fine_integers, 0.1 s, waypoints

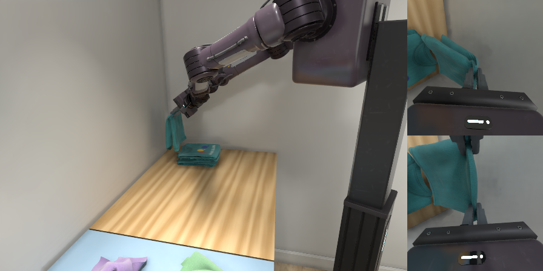R 812 -58 276, 73 35 -59, 50 32 81, 7. L 751 40 276, 84 6 -54, 50 32 80, 7. Base. Camera -218 869 610, 64 -69 -34, -74 -67 -3
81182,-5781,27643,12120,20956,10163,727,75146,3958,27600,12778,18523,7633,703,0,0,0

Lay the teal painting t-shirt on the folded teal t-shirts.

80958,-5946,25554,12346,21081,9857,514,74830,3701,25509,12946,18708,7247,659,-21,15,3
